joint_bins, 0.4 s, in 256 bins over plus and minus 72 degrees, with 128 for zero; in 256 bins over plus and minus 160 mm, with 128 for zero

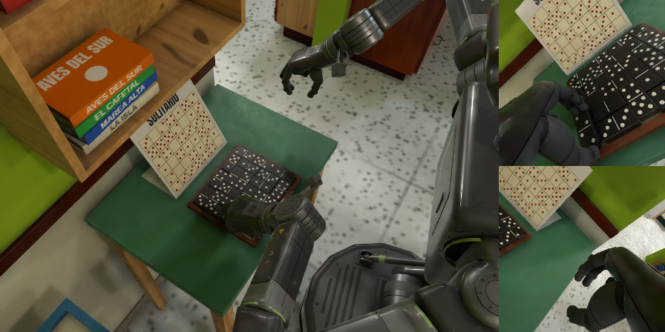R joints 129 73 -120 137 59 -67 72, 427 -262 131, 0 0 -100, 100 -1 0, 36, tips 15 22 125, 24 72 125, 7 72 125, -10 40 66, -21 39 60. L joints 96 41 -108 130 30 -72 91, 445 87 34, 10 -2 -99, -97 23 -11, 51, tips 15 -13 124, 24 -79 125, 7 -79 125, -10 -42 56, -22 -42 51. Torso joints 184. Base. Camera 301 473 877, 19 -53 -83, -94 -34 0

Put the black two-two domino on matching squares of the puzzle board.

128 128 128 128 128 128 128 96 128 128 128 128 128 128 128 128 128 128 128 128 128 128 128 127 127 128 127 128 129 128 97 128 128 128 128 128 128 128 128 128 128 128 128 128 128 128 128 128 128 128
